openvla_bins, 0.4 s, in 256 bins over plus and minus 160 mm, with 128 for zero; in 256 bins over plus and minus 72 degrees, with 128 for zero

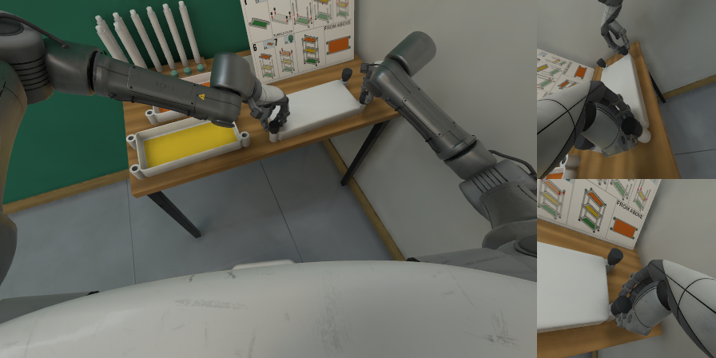R 322 -272 743, 0 49 87, 18 -86 48, 24, tips 15 30 134, 27 71 135, 7 69 134, -12 46 60. L 15 -166 685, 0 48 88, -79 54 -29, 24, tips 15 -29 134, 26 -71 136, 6 -67 134, -11 -46 60. Base. Head -6 61. Camera 589, 0 -48 -88

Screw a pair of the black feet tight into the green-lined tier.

128 128 128 128 128 128 23 128 128 128 128 128 128 128 128 128 128 128 128 128 128 128 128 133 137 21 128 128 128 128 129 127 128 128 128 128 128 128 128 128 128 128 128
